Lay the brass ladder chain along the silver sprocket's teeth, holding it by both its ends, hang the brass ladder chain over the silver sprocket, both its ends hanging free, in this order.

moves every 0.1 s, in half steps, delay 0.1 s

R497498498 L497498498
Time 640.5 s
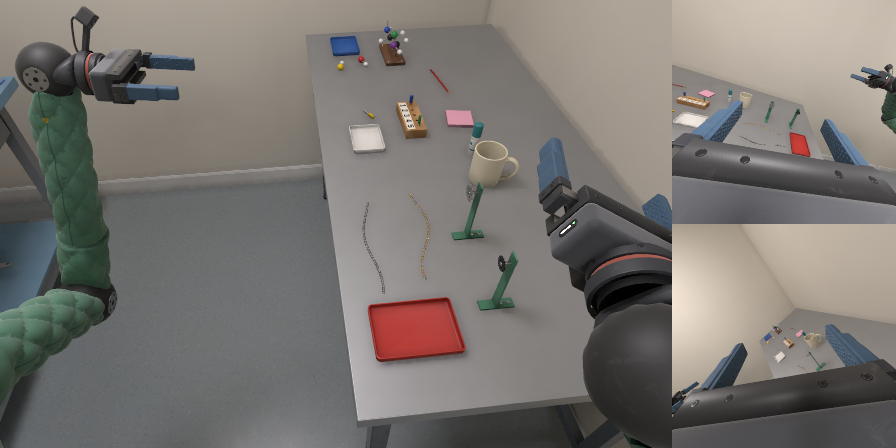C547 R562576338526508596588538473110e603626187 L436597426600508501502488401110e358711394

R494506506498498499500 L510504503502502501500
R492518518494498499500 L529514510504504505500
R489536535489496499500 L555526517507508508500
R484552548485494498494 L577538523509512512494e533492510
R482562556480492498500 L591544526513514514500e540490514
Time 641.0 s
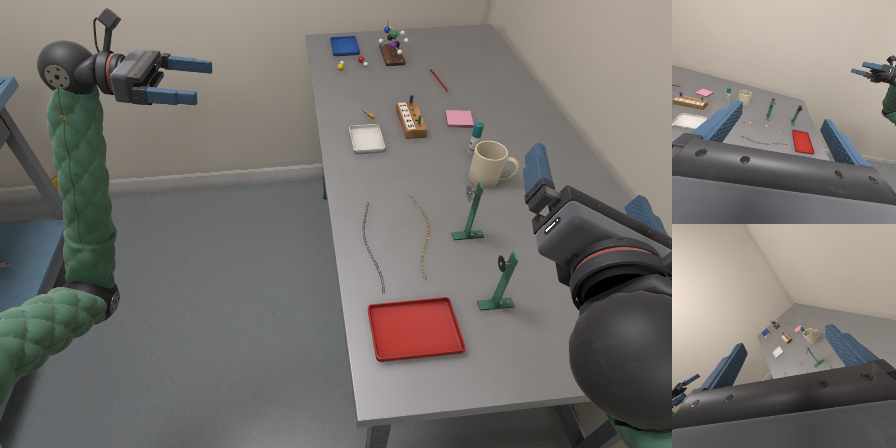C547 R561581343524513596589536473104e604629192 L445601429599513497498491400104e359710395

R482564556480492498494 L595546527514514515494e539486516
R480564555481492496500 L594548526513514517500e538482517
R479564553480490495492 L590548524513516517492e540478518
R482566552479490497500 L587548524515516518500e540478518
R482566552479492497491 L589550525515514518491e542474519
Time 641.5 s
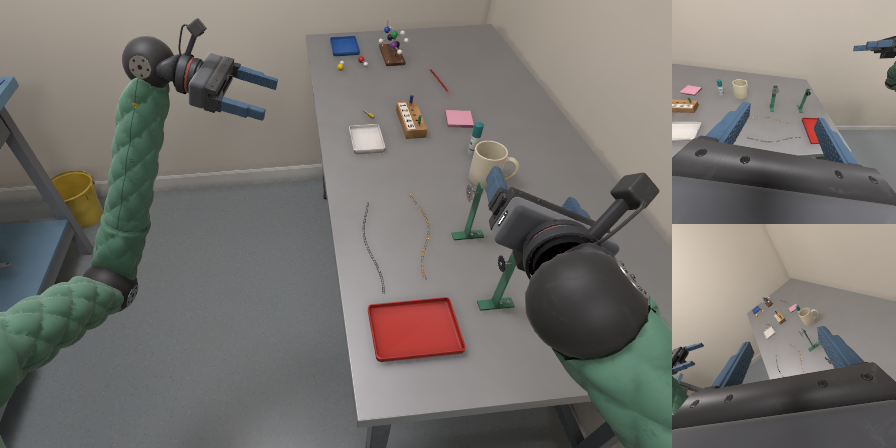C547 R557600358517530594592528474090e608638211 L471614436595528486484502401090e369706399

R482568552479492497500 L589552525515516518500e544472520
R482572552476490498489 L588554527517516519489e547470522
R482574552476490498500 L586556526517516519500
R483572550476490498488 L586556526517518519488
R481572549474490497500 L584556527519518520500
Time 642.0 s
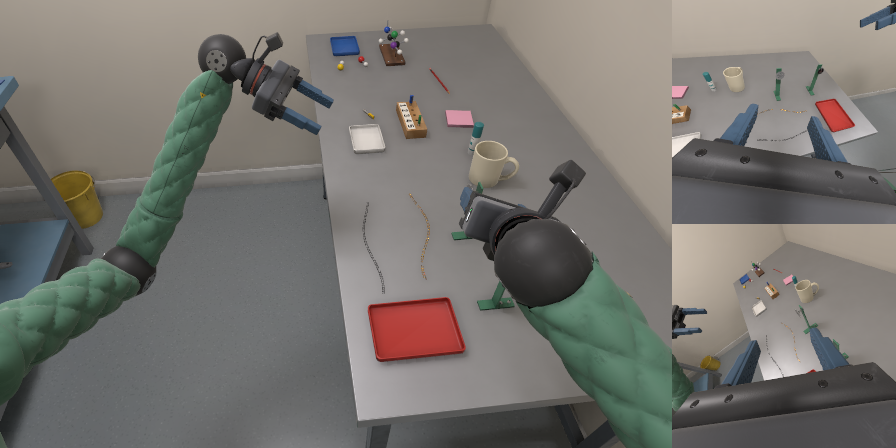C547 R553619373510549587595521477060e608645227 L495629444586546477468512406060e380699405

R482576547472488496489 L584560527518518522489e558456519
R482578547472488496500 L580562525518520522500e562456517
R483582546472488496490 L580566525519520523490e564452518
R484582544472488496500 L576566525521520524500e562450517
R483582541470488497493 L573566525523522525493e567446515
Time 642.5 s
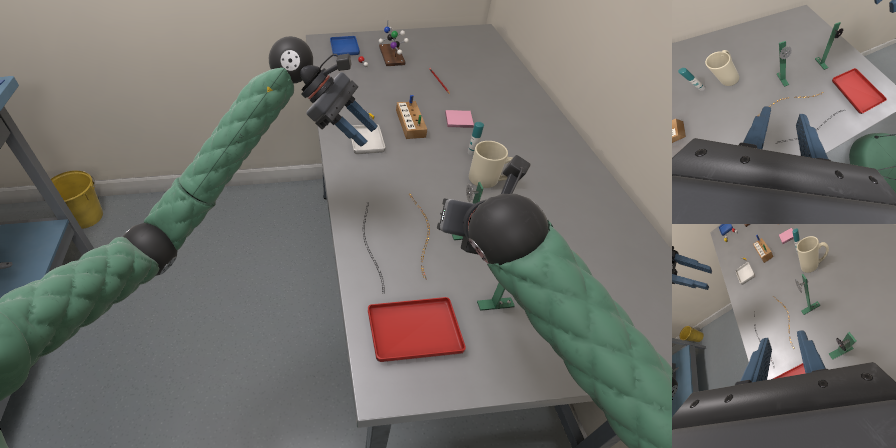C547 R549641386504569573598513483037e606650244 L517647451569566471448518416037e394688410

R486578536470488497500 L565564523521522524500
R486580533470488497500 L562566521521522524500
R488576530471488495500 L553566521523522525500
R488574525471488495500 L546564520523522525500
R488574521470486497500 L540562518521522524500
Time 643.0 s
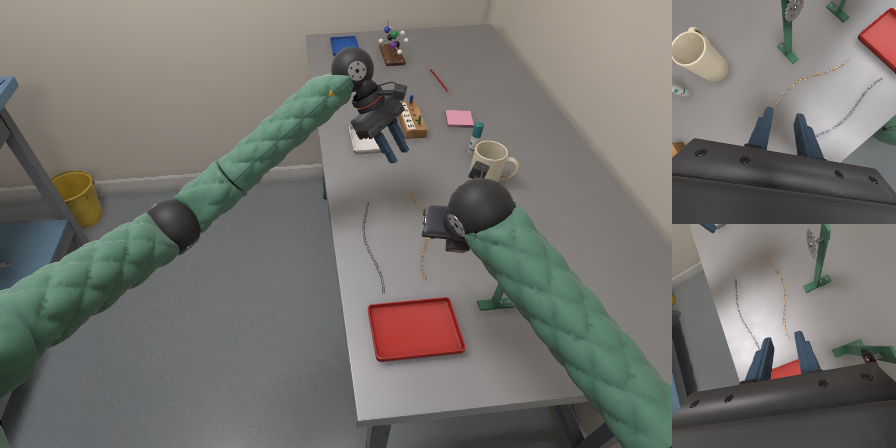C547 R547663395499586552600506492030e603653259 L535666457546584473428519433030e409674413

R489574519470486497497 L535564515521522524497e569458491
R491570516471488495500 L529564514521520524500
R493568512471488495500 L525562512521522524500
R493566508470488497500 L516560512523522525500
R495564504470488497500 L511560509523522525500
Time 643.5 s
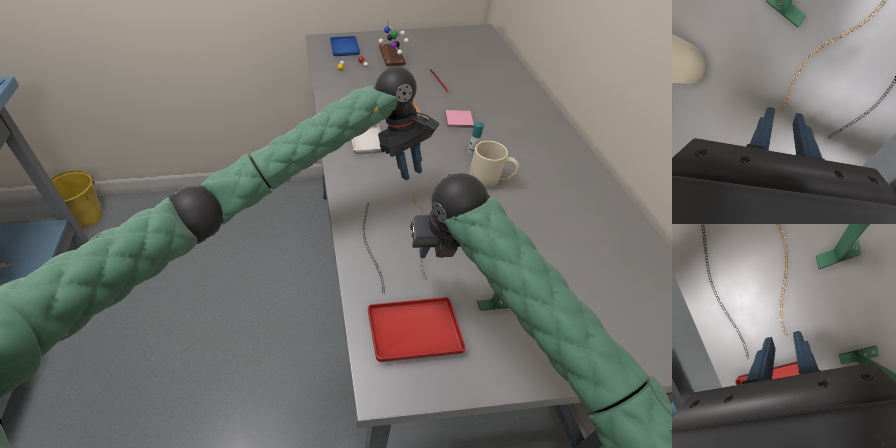C547 R545683400498597526600501503027e599656273 L544684461522596483413511453027e422664412

R495558501472488496500 L505554507519520523500
R497548498477490496500 L501544505515518518500
R496534495483494497500 L498532503514512512500
R498524496488496498500 L496524500510508510500
R497512498492496498500 L497512498506506506500
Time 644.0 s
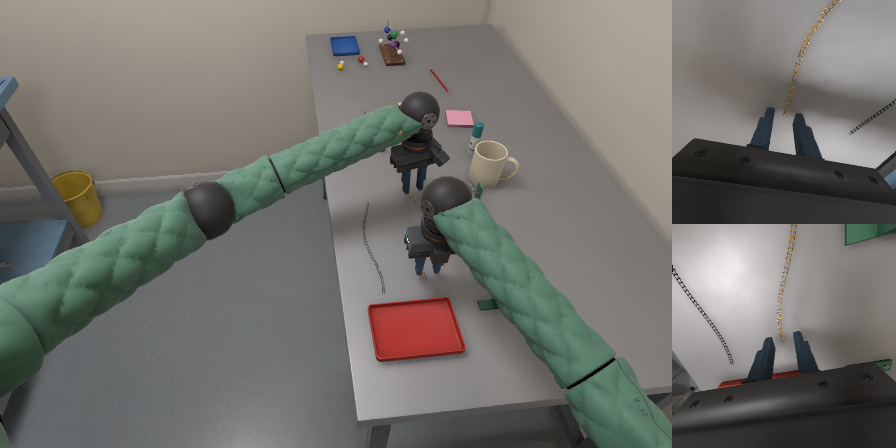C547 R545697400499600505599500511027e595658282 L545697463503600496405501468027e429660411

hold
R498498499
L498498499500500500500
hold
hold
L497496498
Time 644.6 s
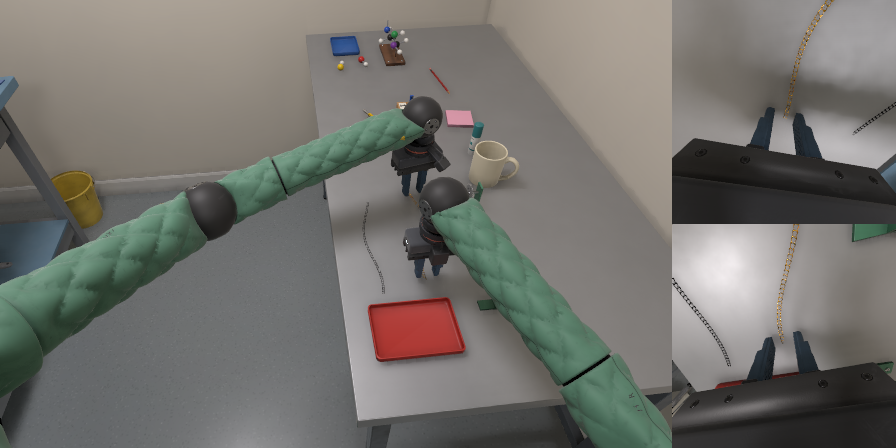C547 R545698400500600502599500513027e594658283 L545698463501600498405500470027e430659410

hold
R494494499
hold
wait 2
R497498498 L497498498
R497502498 L494502494
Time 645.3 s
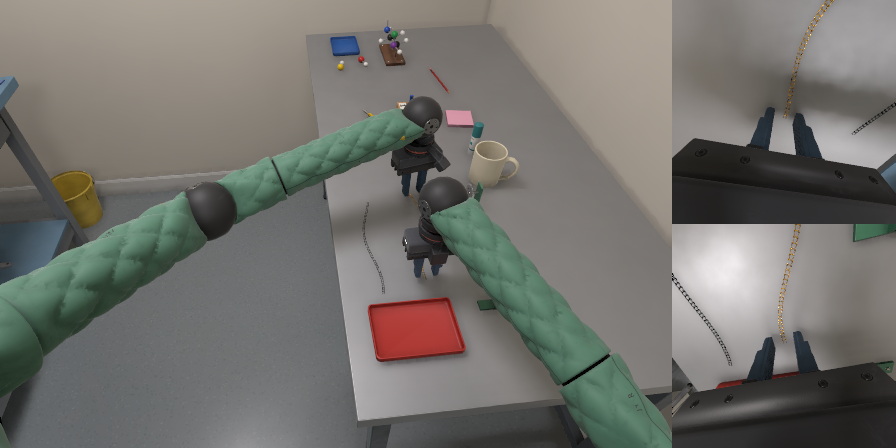C547 R544698400500600502599500513027e594658283 L545698463501600497405500470027e430659410

R495506497 L492504493
R495508497 L494506494e519508488
R497506498 L497504498
R498504499 L497504498
R498502499 L497500498
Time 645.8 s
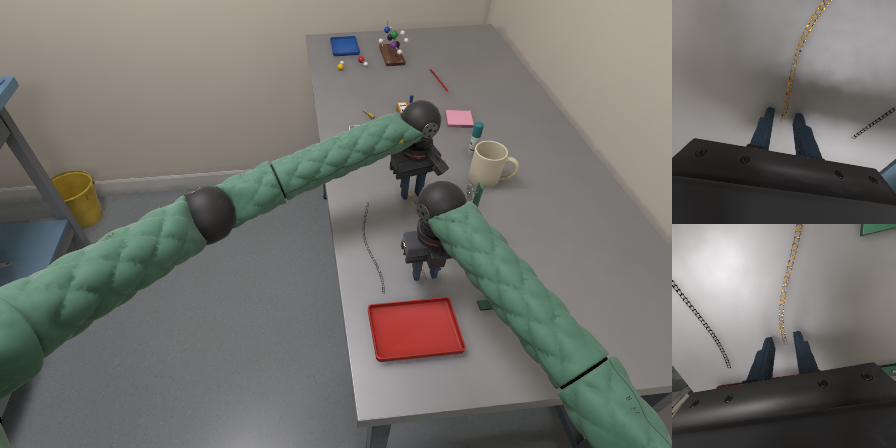C547 R544700399500600502599500513027e594659283 L544700462501600497405500470027e430662410

R497502501 L497502498
R497502501 L498502499
R497502498 L498502499
R498496499 L497496498
hold
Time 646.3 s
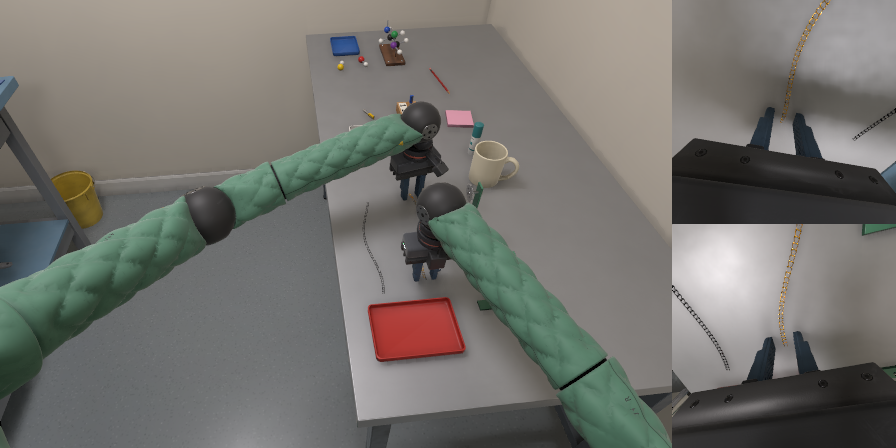C547 R544701399500600503599500513027e594660283 L544701462501600498405500470027e430662410

hold
hold
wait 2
R496498500 L498498499
R496498500500502500473 L498498499500502500473
hold
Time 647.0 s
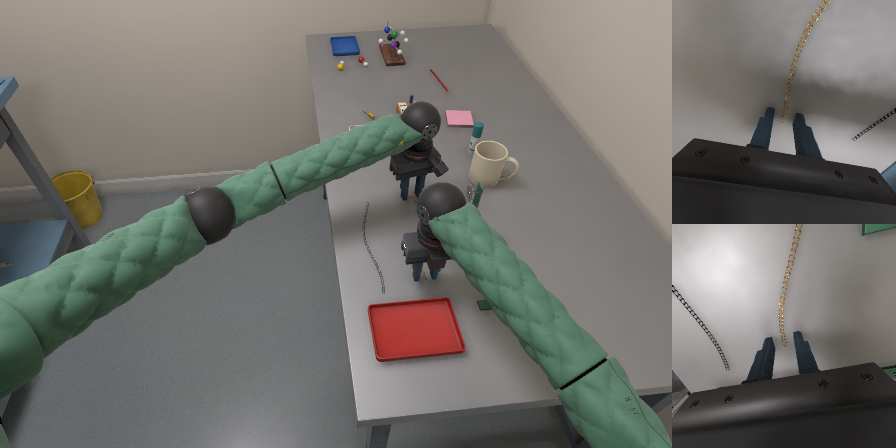C547 R544701399500600502599500512027e594660283 L544701462501600497405500470027e429662410

hold
hold
hold
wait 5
R498486499 L497486498
R498470499503500499500 L496470500
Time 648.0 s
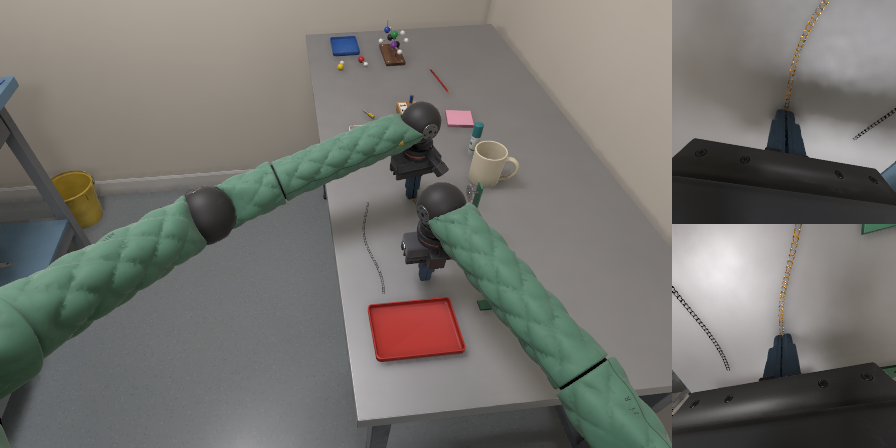C547 R544701399500600502599500512000e594660283 L544701462501600498404500471001e430662410

R499450497505500499500 L497448501500500496500
R500436496507500499500 L500434500503500490500
R503420495510500499500 L504420500505502487500
R506410494513500498500 L506410501504504484500e509474505
R513402494516498500500 L513398501505506482500e511468504
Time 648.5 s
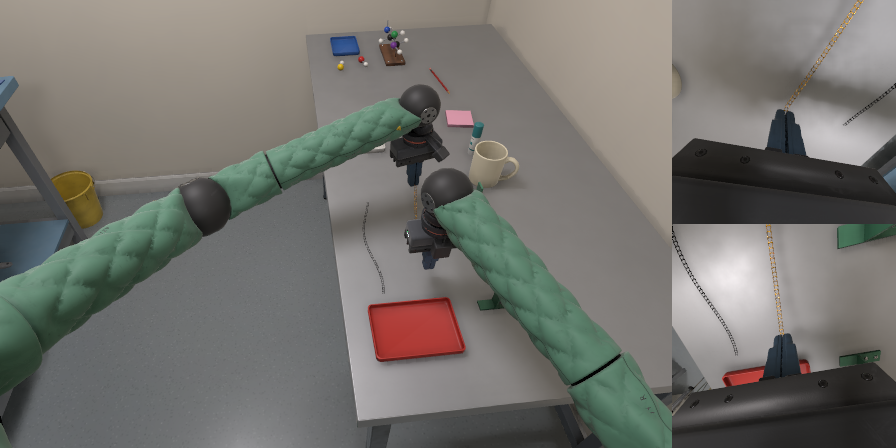C547 R544688399500600508599499512000e596655281 L545688463506600500404506471001e427658412

R519404495518498501500 L516402500506506481500e512472502
R528408495519500499500 L523404497507506479500
R539410497523500497500 L527408497508506474500
R549416495525500496500 L534412496510506471500
R554426494527500497500 L538424494511506469500
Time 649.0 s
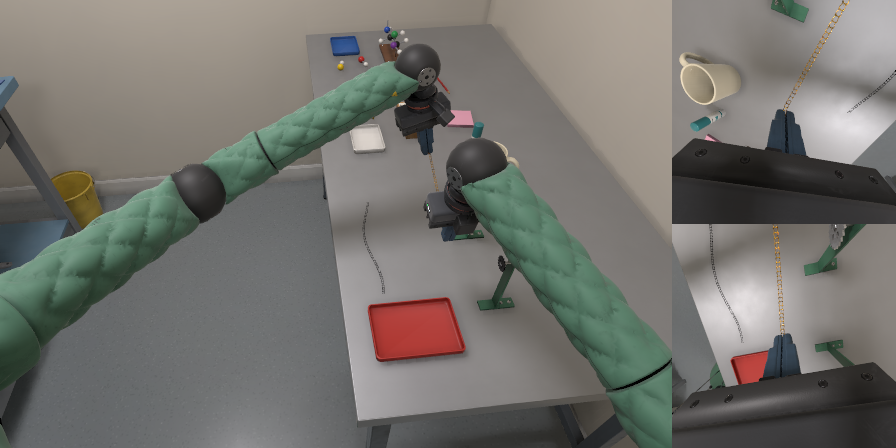C547 R552664398501597525599496512000e601646274 L551663463525597505406525477001e426651415

R560442495531500499500 L541440493510508467500
R558462496531498499500 L538456494510508467500e508522491
R550478496532498497500 L532476496511508465500
R540490498530500496500 L527488497512508467500
R528506500520500498500 L515504497508506477500
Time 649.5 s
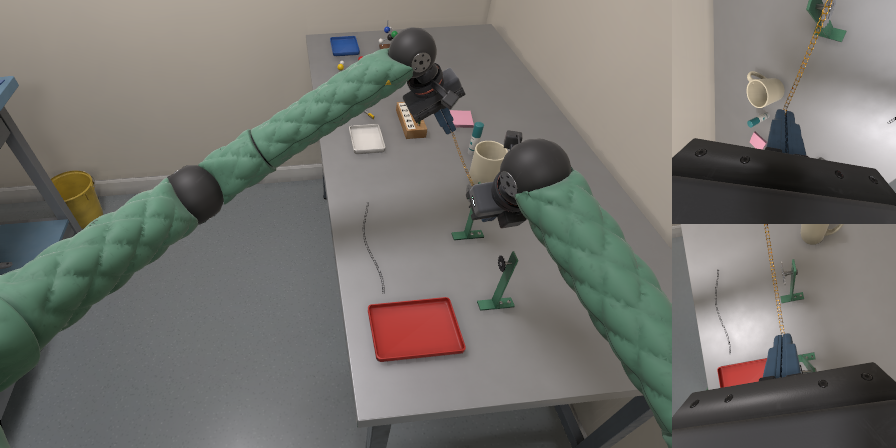C547 R567651396502587549599491511000e605645258 L561650461552585511416553487001e424654415

R514516499510500499500 L508512498505504487500
R504516500 L503516499
R500512500503500499500 L500512500
L498504499
hold
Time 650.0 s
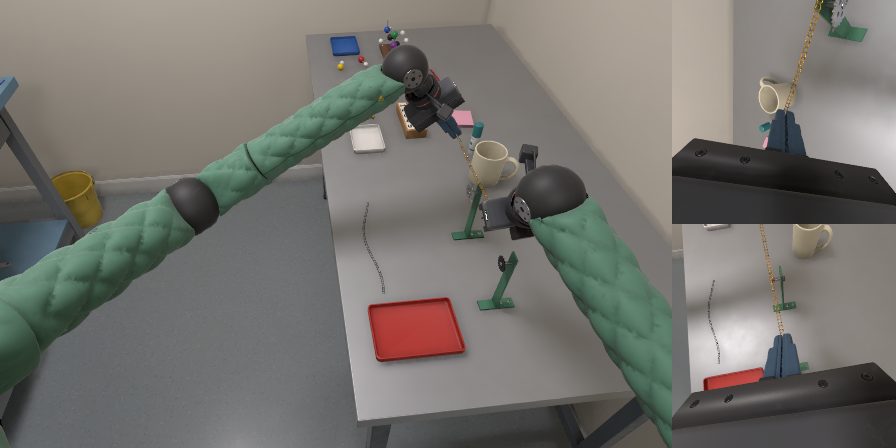C547 R571655397503582558599489510000e606648251 L564653461561578513422562492001e421660414

hold
R497496498
hold
hold
L496494500
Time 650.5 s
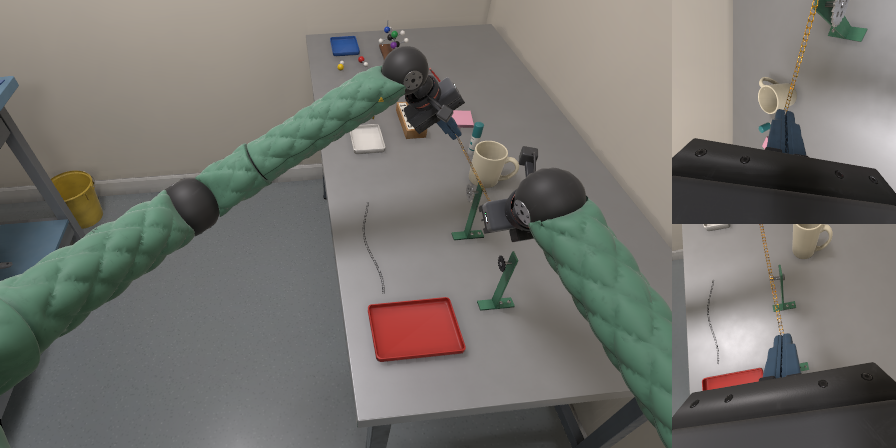C547 R571655396503581558599489510000e606648250 L564653461561578513422562492001e421660414

L494492499
hold
hold
hold
R495498501 L497500501
R492500502 L497502501
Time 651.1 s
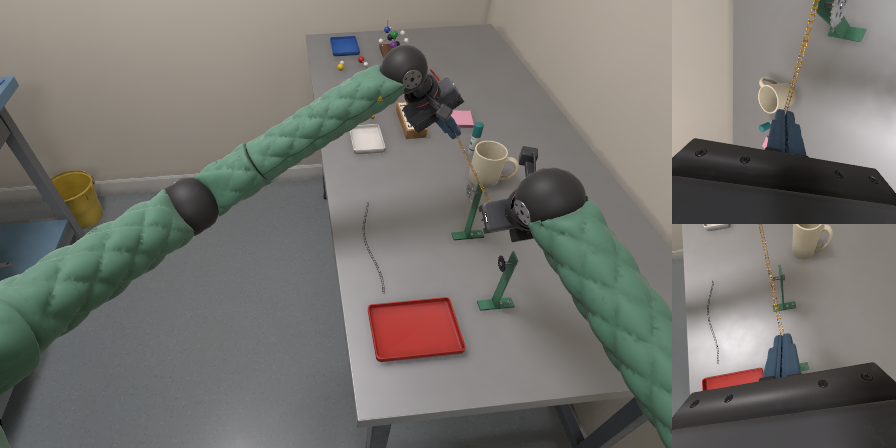C547 R571655396503581558599489510000e606648250 L564653461561578513422562492001e421660414

R493504501 L496508500
R494508499 L497510498
R496512500 L497512498
R497512501 L498510499
R498512499 L497512501
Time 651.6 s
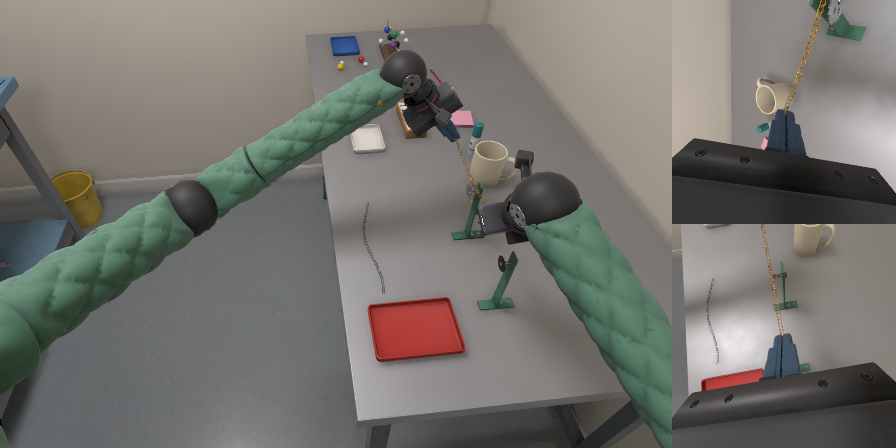C547 R570657397503581558599489510000e606649250 L564655461561578513422562492001e420661414

R497512498 L497512498
R497512498498502499500 L497514498
R498512499 L497512498
R497512501493500501500 L497514501e514514487
R496518500487500499500 L497518498498500499500
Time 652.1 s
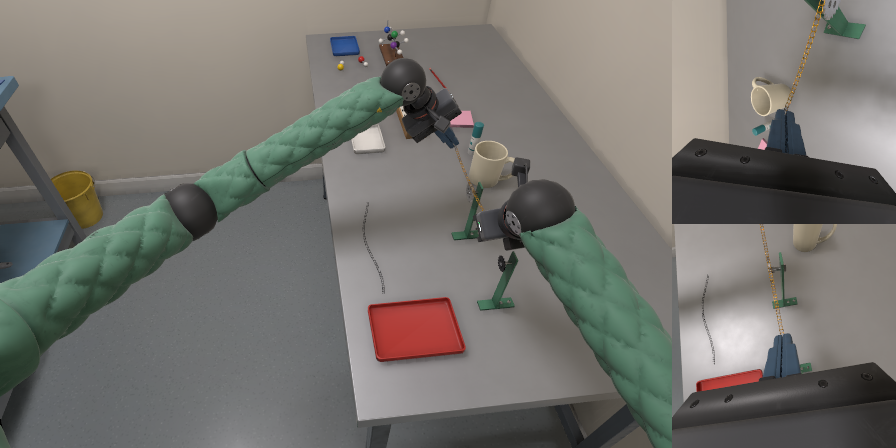C547 R571661397504582557599488509000e605651250 L564659461561578513422562492001e420663414

R496524502479502497500 L499528493
R496534507470504497500 L499536490498502499500
R496534516467504497500 L498540483498502499500
R493536521467504497500 L498540476497502498500
R493536524474504497500 L502540469494504499500
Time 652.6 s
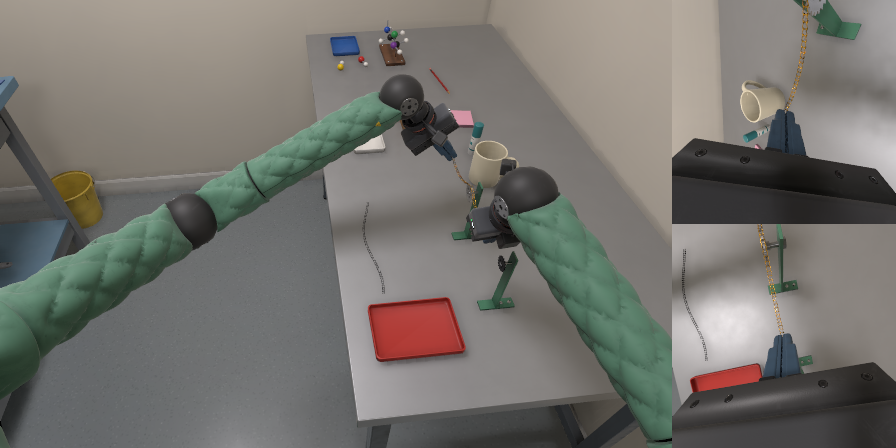C547 R570670399506592539599489510000e604650261 L564668459562578511422563492001e419669412

R493538528483502497500 L502542464494506499500
R495540534498500499500 L503538463492508498500
R495540536512498500500 L501540462491508500500e515532478
R495536536519498499500 L501534462491508500500
R494532535521498500500 L501530462491508500500
